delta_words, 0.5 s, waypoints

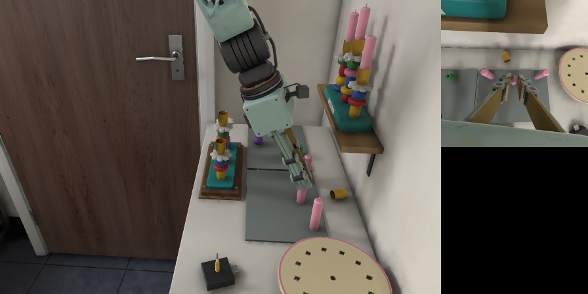R 191 513 662, 43 90 -9, -21 0 -98, 19. Base. Camera 599, 0 54 84, 100 1 0

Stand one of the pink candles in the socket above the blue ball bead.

R right 0 open 11 B500500500
